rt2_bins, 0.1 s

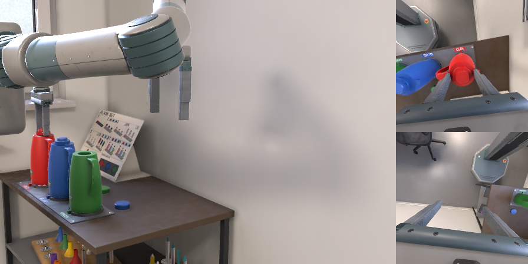R 397 -389 446, 0 0 -100, 0 100 0, 128. L 380 578 237, 0 0 -100, -2 100 0, 73. Base. Camera -243 -1421 626, 57 80 -19, 82 -58 2

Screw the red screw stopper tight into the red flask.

0 128 128 128 128 128 128 0 128 129 128 128 128 129 189 128 128 128
